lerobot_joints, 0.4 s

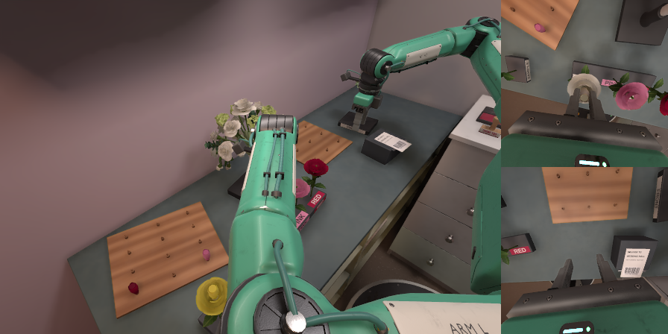R joints 123 61 -117 120 -76 84 -120, 483 -302 196, 1 0 -100, -10 -100 0, 47. L joints 109 40 -103 107 103 -85 58, 555 170 193, 0 0 -100, -10 -99 0, 18. Torso joints 509. Base. Camera 349 553 687, 44 -62 -65, -83 -56 -3
{"right_j1.pos": 123.3, "right_j2.pos": 61.3, "right_j3.pos": -117.3, "right_j4.pos": 120.4, "right_j5.pos": -75.8, "right_j6.pos": 84.2, "right_j7.pos": -119.8, "right_grip.pos": 43, "left_j1.pos": 109.1, "left_j2.pos": 40.3, "left_j3.pos": -103.3, "left_j4.pos": 106.6, "left_j5.pos": 103.5, "left_j6.pos": -85.1, "left_j7.pos": 58.1, "left_grip.pos": 16, "t1.pos": 509.3, "forward.pos": 0.0, "left.pos": 0.0, "turn_left.pos": 0.0}

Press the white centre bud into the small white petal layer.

{"right_j1.pos": 123.3, "right_j2.pos": 61.2, "right_j3.pos": -117.3, "right_j4.pos": 120.3, "right_j5.pos": -75.8, "right_j6.pos": 84.2, "right_j7.pos": -119.8, "right_grip.pos": 43, "left_j1.pos": 108.2, "left_j2.pos": 40.3, "left_j3.pos": -103.6, "left_j4.pos": 106.8, "left_j5.pos": 102.5, "left_j6.pos": -84.4, "left_j7.pos": 58.3, "left_grip.pos": 13, "t1.pos": 509.1, "forward.pos": 0.0, "left.pos": -0.1, "turn_left.pos": 0.0}
